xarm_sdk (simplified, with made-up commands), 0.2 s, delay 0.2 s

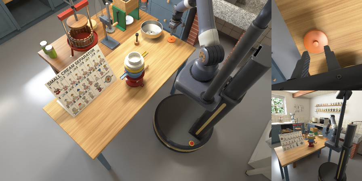R 470 -290 87, 0 1 -100, 2 100 1, 34. Base. Camera -66 838 1155, 33 -39 -86, -76 -65 1
arm.set_servo_cartesian([469.5, -289.9, 87.0, 179.5, 0.2, 178.7])
arm.set_gripper_position(261)
base.move(0.0, 0.0, 0.0)

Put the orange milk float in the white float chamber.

arm.set_servo_cartesian([470.2, -297.7, 64.8, 179.9, 0.3, 178.7])
base.move(0.0, 0.1, 0.0)
